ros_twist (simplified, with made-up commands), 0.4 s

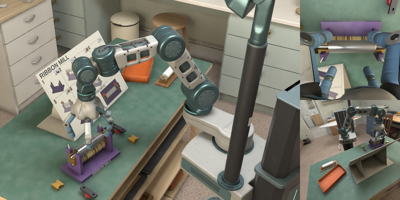R 370 434 137, 0 0 -100, 59 81 0, 101, tips 0 -60 158, 60 0 157, 0 60 157, -60 0 157. Base. Camera -579 1028 1090, 59 -55 -59, -67 -74 2

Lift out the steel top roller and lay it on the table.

twist: {linear: {x: -0.001, y: 0.001, z: -0.030}, angular: {x: 0.00, y: 0.00, z: 0.00}}
gripper: {position: 0.088}
thumb: {thumb_x: 0.000, thumb_y: 0.022, thumb_z: 0.000}
index: {index_x: -0.023, index_y: 0.000, index_z: -0.001}
middle: {middle_x: 0.000, middle_y: -0.026, middle_z: 0.000}
ring: {ring_x: 0.023, ring_y: 0.000, ring_z: 0.000}
cmd_vel: {linear: {x: 0.000, y: 0.000}, angular: {z: 0.000}}
